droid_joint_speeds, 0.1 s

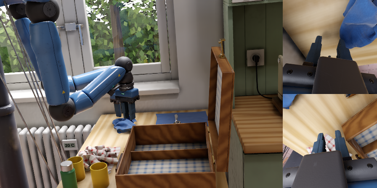R joints -13 -4 119 0 -115 -14, 385 -146 128, 0 0 -100, 45 -89 0, 24. L joints -11 5 93 -3 -97 -51, 467 152 40, 3 4 -100, -88 -48 -4, 36. Torso joints 770. Base. Camera -185 -1514 659, 41 87 -28, 89 -45 -10

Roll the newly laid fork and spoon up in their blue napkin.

[0.00, 0.00, 0.00, 0.00, 0.00, 0.00, 0.75, -0.02, 0.03, -0.23, 0.00, 0.17, 0.43, 0.62, 0.000, 0.000, 0.000, 0.00]
